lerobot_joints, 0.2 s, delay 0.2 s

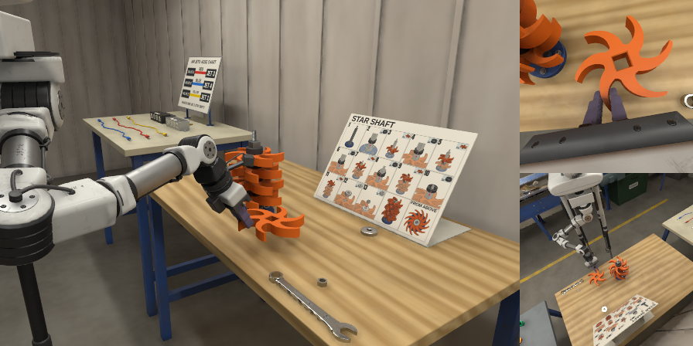R joints 89 70 -99 133 -124 68 25, 672 -66 66, 50 19 -85, 37 -93 1, 15. Torso joints 629. Base. Camera 467 -912 446, 26 92 -29, 96 -28 0
{"j1.pos": 88.8, "j2.pos": 70.4, "j3.pos": -98.8, "j4.pos": 133.2, "j5.pos": -123.7, "j6.pos": 67.7, "j7.pos": 24.6, "grip.pos": 14, "t1.pos": 628.5, "forward.pos": 0.0, "left.pos": 0.0, "turn_left.pos": 0.0}

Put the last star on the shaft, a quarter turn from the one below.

{"j1.pos": 85.0, "j2.pos": 78.4, "j3.pos": -82.7, "j4.pos": 135.3, "j5.pos": -107.8, "j6.pos": 74.3, "j7.pos": 26.0, "grip.pos": 0, "t1.pos": 628.6, "forward.pos": 0.0, "left.pos": 0.0, "turn_left.pos": 0.0}
